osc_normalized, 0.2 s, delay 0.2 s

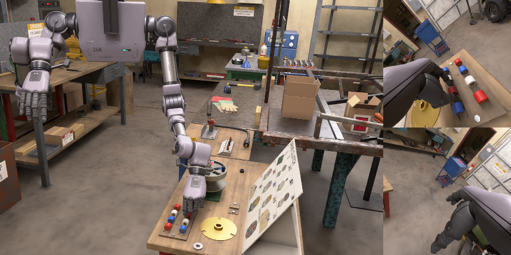R 476 -198 399, 0 0 -100, 100 0 0, 96, tips 15 -12 123, 26 105 124, 5 106 125, -16 106 122, -40 102 103. L 564 288 40, 0 0 -100, -95 32 0, 8, tips 15 -30 124, 22 -64 126, 5 -43 75, -11 -40 66, -27 -38 60. Base. Camera 1601 122 778, -92 14 -36, 14 99 4

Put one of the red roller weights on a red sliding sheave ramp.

[0.000, 0.000, 0.000, 0.000, 0.000, 0.000, -1.00, 0.000, 0.000, 0.000, 0.000, 0.000, 0.000, 0.000, 0.000, 0.000, 0.000, 0.000, 0.000, 0.000, 0.000, 0.000, 0.000, 0.000, 0.000, 0.000, 0.000, 0.000, 1.00, 0.006, -0.016, -0.006, -0.001, 0.013, -0.010, 0.000, 0.000, -0.013, 0.000, 0.000, -0.007, 0.000, 0.000, -0.007, 0.000, 0.000, 0.000]
